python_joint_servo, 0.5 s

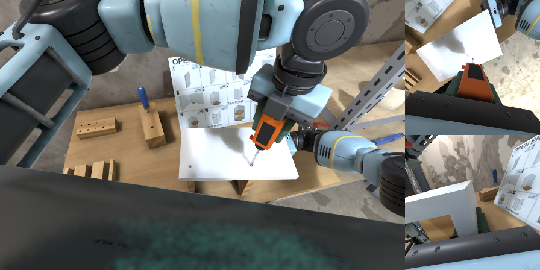R joints 70 24 -109 40 12 85 50, 482 -114 105, -17 99 3, 99 17 0, 18. L joints 109 -1 -85 92 99 -95 65, 346 -88 330, 1 1 -100, -49 -87 -2, 42. Torso joints 511. Base. Head 9 53. Camera 94 12 627, 59 9 -80, 15 -99 0
right.servo_j([1.227, 0.426, -1.897, 0.696, 0.217, 1.480, 0.871])
right.gripper.move(0.018)
left.servo_j([1.898, -0.018, -1.488, 1.609, 1.735, -1.658, 1.132])
left.gripper.move(0.042)
torso.move(0.511)
base.move(0.000, 0.000, 0.000)
head.move(0.149, 0.929)

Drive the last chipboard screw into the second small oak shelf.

right.servo_j([1.228, 0.432, -1.896, 0.708, 0.214, 1.473, 0.857])
right.gripper.move(0.001)
left.servo_j([1.879, -0.014, -1.504, 1.624, 1.712, -1.633, 1.126])
left.gripper.move(0.032)
torso.move(0.510)
